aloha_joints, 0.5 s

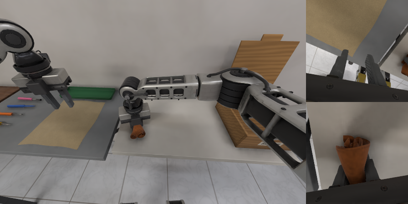R joints 83 4 -96 85 -96 82 -110, 409 56 797, 0 1 -100, 20 -98 -1, 24. L joints 83 63 -69 107 92 -105 53, 415 299 943, 1 0 -100, 15 -99 0, 36. Torso joints 329. Base. Head -2 42. Camera 123 -3 1209, 74 -3 -67, -4 -100 0
[1.456, 1.097, -1.200, 1.874, 1.600, -1.839, 0.921, 0.33, 1.447, 0.075, -1.678, 1.475, -1.680, 1.439, -1.927, 0.22, 0.329, 0.000, 0.000, 0.000, -0.039, 0.739]

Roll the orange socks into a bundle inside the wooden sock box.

[1.457, 1.097, -1.200, 1.874, 1.600, -1.839, 0.922, 0.33, 1.594, 0.233, -1.566, 1.644, -1.545, 1.581, -1.910, 0.17, 0.329, 0.000, 0.000, 0.000, -0.039, 0.739]
